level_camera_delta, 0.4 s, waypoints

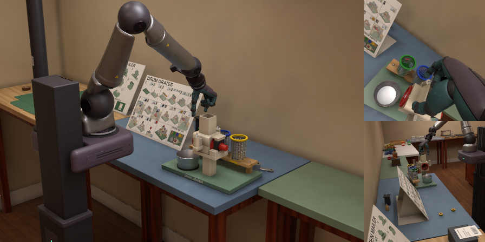R 71 599 1871, -11 99 9, 65 1 76, 39, tips 15 9 124, 15 83 125, 6 43 74, -10 41 66, -21 39 59. Base. Camera 1759, 0 32 95, 100 0 0

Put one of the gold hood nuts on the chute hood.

R419537569499493498490t500507500i500493500m500500499r500499500l500499500 B500500500
